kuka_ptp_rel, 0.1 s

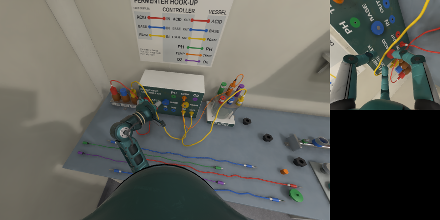R joints -33 10 130 -73 -86 -95, 528 68 197, 84 -11 -54, -17 89 -43, 43, tips 0 -29 153, 26 15 153, -26 15 153. Torso joints 657. Base. Camera 105 -1 695, 61 -1 -79, -1 -100 0

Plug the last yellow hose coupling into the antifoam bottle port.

PTP_REL {A1 0.62, A2 0.21, A3 -1.29, A4 0.40, A5 0.69, A6 0.90}
GRIP(38.5)
SET_thumb({thumb_x 0.0, thumb_y 3.3, thumb_z -0.1})
SET_index({index_x -3.2, index_y -2.3, index_z -0.1})
SET_middle({middle_x 3.2, middle_y -2.3, middle_z -0.1})
